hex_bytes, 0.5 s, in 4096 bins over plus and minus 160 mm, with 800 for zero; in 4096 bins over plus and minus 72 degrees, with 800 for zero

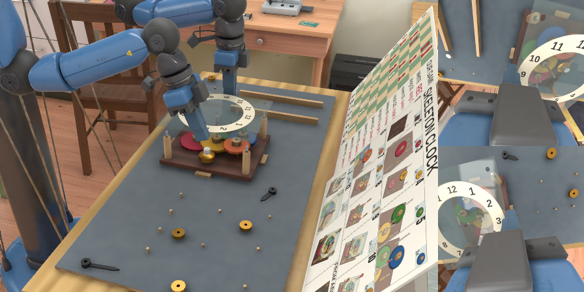R -38 561 874, 34 93 -12, -32 -1 -95, 0. L 26 562 1068, 1 100 1, -31 2 -95, 0. Base. Camera 685, 0 56 83, 100 0 0

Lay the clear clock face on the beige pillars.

76F7FC97C800800800FFF7F97FA999800800800FFF800800800
